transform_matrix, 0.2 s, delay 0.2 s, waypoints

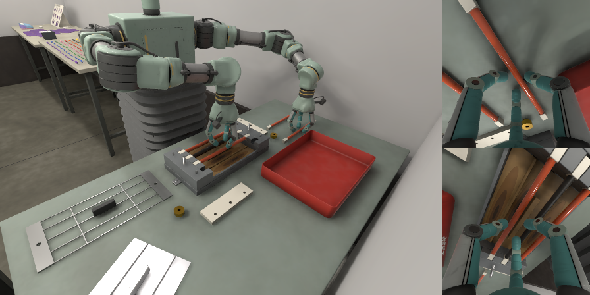R 455 18 82, 0 0 -100, -100 -10 0, 33, tips 0 -25 147, 21 12 146, -21 12 146. L 494 423 17, 5 0 -100, 99 11 5, 33, tips 0 25 147, 21 -12 146, -21 -12 147. Base. Camera 963 -407 525, -63 52 -58, 62 79 3
right matrix: 0.100 -0.995 -0.002 0.455 -0.995 -0.100 0.003 0.018 -0.003 0.002 -1.000 0.082; gripper: 0.033; thumb: 0.000 -0.025 0.147; index: 0.021 0.012 0.146; middle: -0.021 0.012 0.146
left matrix: -0.110 0.993 0.047 0.494 0.994 0.110 -0.002 0.423 -0.008 0.046 -0.999 0.017; gripper: 0.033; thumb: 0.000 0.025 0.147; index: 0.021 -0.012 0.146; middle: -0.021 -0.012 0.147
base: 0.000 0.000 0.000

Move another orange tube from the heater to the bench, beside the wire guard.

right matrix: 0.092 -0.996 0.005 0.457 -0.996 -0.092 0.005 0.015 -0.004 -0.006 -1.000 0.059; middle: -0.021 0.012 0.147
left matrix: -0.101 0.993 0.056 0.494 0.995 0.101 0.005 0.423 0.000 0.056 -0.998 0.017; gripper: 0.034; index: 0.020 -0.012 0.146
base: 0.001 0.000 0.000
